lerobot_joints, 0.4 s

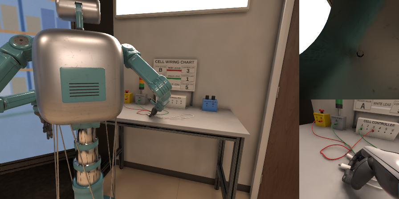R joints -55 18 37 110 84 -27 -4, 183 -467 849, 38 41 -83, 74 -68 0, 1, tips 18 35 106, 19 58 107, 7 44 69. L joints -33 33 -20 140 17 -91 37, 94 195 843, -63 -8 -77, -78 6 63, 96, tips 15 12 123, 21 -106 124, 4 -106 125. Torso joints 393. Base. Camera -901 23 1228, 90 -40 -20, -40 -92 3
{"right_j1.pos": -55.2, "right_j2.pos": 17.9, "right_j3.pos": 37.4, "right_j4.pos": 109.7, "right_j5.pos": 84.4, "right_j6.pos": -26.7, "right_j7.pos": -3.9, "right_grip.pos": 1, "right_thumb_x.pos": 18.4, "right_thumb_y.pos": 34.6, "right_thumb_z.pos": 105.7, "right_index_x.pos": 18.8, "right_index_y.pos": 57.6, "right_index_z.pos": 107.1, "right_middle_x.pos": 6.6, "right_middle_y.pos": 43.9, "right_middle_z.pos": 69.4, "left_j1.pos": -33.3, "left_j2.pos": 32.8, "left_j3.pos": -20.1, "left_j4.pos": 140.2, "left_j5.pos": 17.2, "left_j6.pos": -91.4, "left_j7.pos": 37.0, "left_grip.pos": 100, "left_thumb_x.pos": 15.2, "left_thumb_y.pos": 12.0, "left_thumb_z.pos": 123.1, "left_index_x.pos": 21.2, "left_index_y.pos": -105.7, "left_index_z.pos": 124.2, "left_middle_x.pos": 4.1, "left_middle_y.pos": -106.2, "left_middle_z.pos": 125.3, "t1.pos": 393.2, "forward.pos": 0.0, "left.pos": 0.0, "turn_left.pos": 0.0}

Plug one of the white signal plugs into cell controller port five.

{"right_j1.pos": -54.3, "right_j2.pos": 13.1, "right_j3.pos": 44.4, "right_j4.pos": 116.0, "right_j5.pos": 79.4, "right_j6.pos": -35.5, "right_j7.pos": 1.0, "right_grip.pos": 0, "right_thumb_x.pos": 19.2, "right_thumb_y.pos": 43.6, "right_thumb_z.pos": 101.0, "right_index_x.pos": 20.4, "right_index_y.pos": 48.5, "right_index_z.pos": 102.5, "right_middle_x.pos": 6.6, "right_middle_y.pos": 43.9, "right_middle_z.pos": 65.5, "left_j1.pos": -33.3, "left_j2.pos": 32.8, "left_j3.pos": -20.1, "left_j4.pos": 140.1, "left_j5.pos": 17.2, "left_j6.pos": -91.3, "left_j7.pos": 37.0, "left_grip.pos": 100, "left_thumb_x.pos": 15.2, "left_thumb_y.pos": 12.0, "left_thumb_z.pos": 123.1, "left_index_x.pos": 21.2, "left_index_y.pos": -105.7, "left_index_z.pos": 124.2, "left_middle_x.pos": 4.1, "left_middle_y.pos": -106.2, "left_middle_z.pos": 125.3, "t1.pos": 393.9, "forward.pos": -0.1, "left.pos": 0.0, "turn_left.pos": 0.0}
